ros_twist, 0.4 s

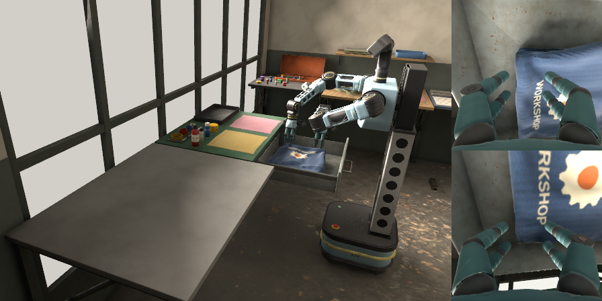R 513 -79 684, 0 10 -99, 0 99 10, 56, tips 18 -36 131, 19 36 131, -19 36 131, -19 -36 131. L 325 -78 683, 0 10 -99, 0 99 10, 55, tips 18 36 131, 19 -36 132, -19 -35 131, -19 35 131. Base. Camera 124 2009 1512, 34 -85 -40, -92 -38 3

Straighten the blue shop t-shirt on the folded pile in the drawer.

right_twist: {linear: {x: -0.001, y: 0.023, z: 0.021}, angular: {x: -0.16, y: -0.01, z: 0.00}}
right_gripper: {position: 0.056}
right_thumb: {thumb_x: 0.000, thumb_y: 0.000, thumb_z: 0.000}
right_index: {index_x: 0.000, index_y: 0.000, index_z: 0.000}
right_middle: {middle_x: 0.000, middle_y: 0.000, middle_z: 0.000}
right_ring: {ring_x: 0.000, ring_y: 0.000, ring_z: 0.000}
left_twist: {linear: {x: 0.001, y: 0.023, z: 0.023}, angular: {x: -0.14, y: 0.00, z: -0.01}}
left_gripper: {position: 0.056}
left_thumb: {thumb_x: 0.000, thumb_y: 0.000, thumb_z: 0.000}
left_index: {index_x: 0.000, index_y: 0.000, index_z: 0.000}
left_middle: {middle_x: 0.000, middle_y: 0.000, middle_z: 0.000}
left_ring: {ring_x: 0.000, ring_y: 0.000, ring_z: 0.000}
cmd_vel: {linear: {x: 0.000, y: 0.000}, angular: {z: 0.000}}
